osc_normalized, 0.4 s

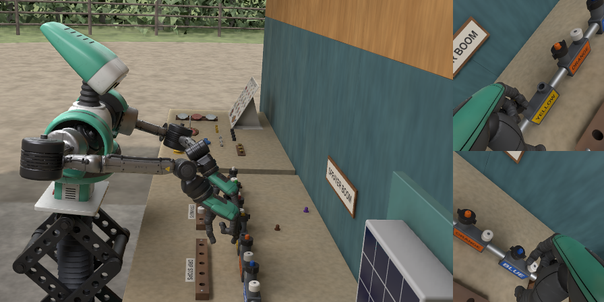R 449 -445 1025, 1 1 -100, 100 0 1, 23, tips 15 20 124, 15 73 125, 6 43 74, -10 40 66, -22 39 60. L 472 -118 954, 1 -1 -100, -92 40 -1, 45, tips 15 -6 124, 15 -89 125, 7 -43 74, -10 -40 66, -22 -39 60. Base. Camera 355 -1710 1632, 7 96 -28, 100 -6 4

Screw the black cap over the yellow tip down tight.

[0.000, 0.000, 0.000, 0.000, 0.000, 0.000, 0.52, 0.000, 0.000, 0.000, 0.000, 0.000, 0.000, 0.000, 0.000, 0.000, 0.000, 0.000, 0.000, 0.000, 0.000, 0.000, 0.037, 0.175, -0.002, 0.003, 0.005, 0.048, 0.11, 0.000, 0.000, 0.000, 0.000, 0.000, 0.000, 0.000, 0.000, 0.000, 0.000, 0.000, 0.000, 0.000, 0.000, 0.000, 0.000, 0.000, 0.000]
